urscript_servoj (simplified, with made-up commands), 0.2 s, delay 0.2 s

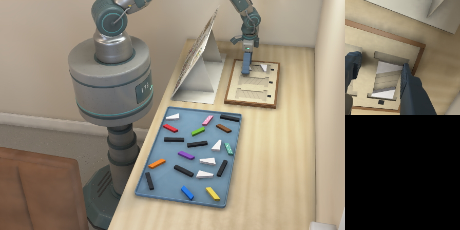R joints -42 61 85 10 31 24, 482 439 811, -2 10 -100, -18 98 10, 85. Torso joints 263. Base. Camera 958 -1368 1992, -35 70 -63, 91 41 -5
servoj([-0.7375, 1.0641, 1.4907, 0.1692, 0.5408, 0.4169])
rq_move(14)
set_torso([0.263])
set_base([0.000, 0.000, 0.0000])

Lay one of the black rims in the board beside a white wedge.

servoj([-0.7259, 1.0151, 1.4258, 0.1245, 0.7830, 0.4971])
set_base([0.000, 0.000, 0.0001])
